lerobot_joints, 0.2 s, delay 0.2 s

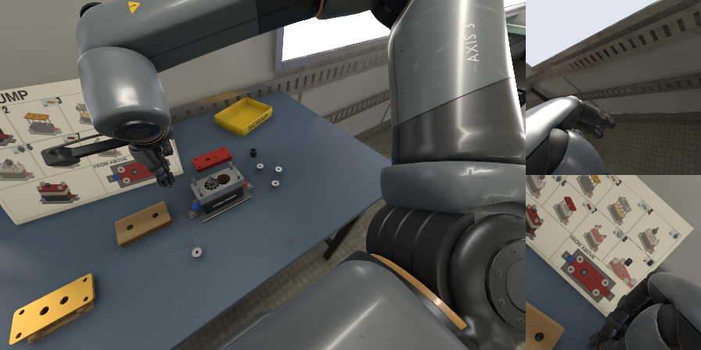R joints 125 59 -100 115 -92 67 -98, 468 -4 985, -1 0 -100, 100 1 -1, 0, tips 17 38 122, 24 55 124, 6 56 125, -13 42 56. L joints -35 59 64 135 60 -101 45, 313 567 1011, 0 1 -100, -70 -71 -1, 96, tips 17 13 122, 29 -106 123, 6 -107 125, -18 -107 121. Torso joints 532. Base. Camera 118 -41 1285, 57 -35 -74, -52 -85 0
{"right_j1.pos": 125.4, "right_j2.pos": 59.2, "right_j3.pos": -99.8, "right_j4.pos": 115.0, "right_j5.pos": -92.2, "right_j6.pos": 66.9, "right_j7.pos": -97.6, "right_grip.pos": 0, "right_thumb_x.pos": 16.7, "right_thumb_y.pos": 38.4, "right_thumb_z.pos": 122.5, "right_index_x.pos": 24.2, "right_index_y.pos": 54.8, "right_index_z.pos": 124.4, "right_middle_x.pos": 5.6, "right_middle_y.pos": 55.8, "right_middle_z.pos": 124.5, "right_ring_x.pos": -13.5, "right_ring_y.pos": 42.1, "right_ring_z.pos": 56.3, "left_j1.pos": -35.4, "left_j2.pos": 59.4, "left_j3.pos": 64.4, "left_j4.pos": 134.6, "left_j5.pos": 60.5, "left_j6.pos": -100.9, "left_j7.pos": 44.6, "left_grip.pos": 100, "left_thumb_x.pos": 16.9, "left_thumb_y.pos": 12.7, "left_thumb_z.pos": 122.0, "left_index_x.pos": 29.1, "left_index_y.pos": -106.0, "left_index_z.pos": 123.5, "left_middle_x.pos": 5.6, "left_middle_y.pos": -106.9, "left_middle_z.pos": 124.6, "left_ring_x.pos": -18.0, "left_ring_y.pos": -107.0, "left_ring_z.pos": 121.0, "t1.pos": 531.9, "forward.pos": 0.0, "left.pos": 0.0, "turn_left.pos": 0.0}

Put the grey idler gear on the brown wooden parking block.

{"right_j1.pos": 122.9, "right_j2.pos": 39.6, "right_j3.pos": -100.7, "right_j4.pos": 103.7, "right_j5.pos": -95.8, "right_j6.pos": 65.4, "right_j7.pos": -87.6, "right_grip.pos": 0, "right_thumb_x.pos": 19.8, "right_thumb_y.pos": 62.0, "right_thumb_z.pos": 112.3, "right_index_x.pos": 23.3, "right_index_y.pos": 42.4, "right_index_z.pos": 119.0, "right_middle_x.pos": 5.6, "right_middle_y.pos": 42.7, "right_middle_z.pos": 118.0, "right_ring_x.pos": -13.3, "right_ring_y.pos": 41.7, "right_ring_z.pos": 57.1, "left_j1.pos": -35.3, "left_j2.pos": 59.4, "left_j3.pos": 64.4, "left_j4.pos": 134.6, "left_j5.pos": 60.6, "left_j6.pos": -101.0, "left_j7.pos": 44.6, "left_grip.pos": 100, "left_thumb_x.pos": 16.9, "left_thumb_y.pos": 12.7, "left_thumb_z.pos": 122.0, "left_index_x.pos": 29.1, "left_index_y.pos": -106.0, "left_index_z.pos": 123.5, "left_middle_x.pos": 5.6, "left_middle_y.pos": -106.9, "left_middle_z.pos": 124.6, "left_ring_x.pos": -18.0, "left_ring_y.pos": -107.0, "left_ring_z.pos": 121.0, "t1.pos": 531.8, "forward.pos": -0.1, "left.pos": 0.0, "turn_left.pos": 0.0}
